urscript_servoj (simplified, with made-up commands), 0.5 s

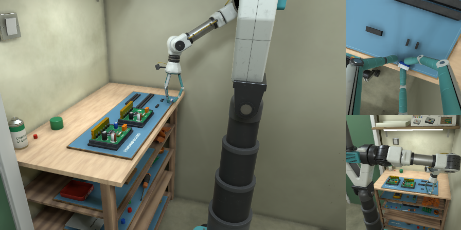R joints 44 86 -79 111 79 -54 129, 381 -484 20, 3 14 -99, -21 -97 -14, 19, tips 0 -21 199, 8 4 196, -16 8 200. Torso joints 480. Base. Camera 17 828 567, 23 -88 -42, -96 -27 3
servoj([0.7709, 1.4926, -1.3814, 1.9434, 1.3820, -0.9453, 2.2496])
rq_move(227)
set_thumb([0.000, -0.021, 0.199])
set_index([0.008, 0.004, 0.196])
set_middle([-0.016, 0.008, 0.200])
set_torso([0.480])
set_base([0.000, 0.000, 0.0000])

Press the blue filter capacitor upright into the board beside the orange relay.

servoj([0.7873, 1.5083, -1.3622, 1.9638, 1.3990, -0.9717, 2.2486])
rq_move(250)
set_index([0.003, 0.004, 0.194])
set_middle([-0.007, 0.003, 0.197])
set_base([0.000, 0.000, 0.0001])
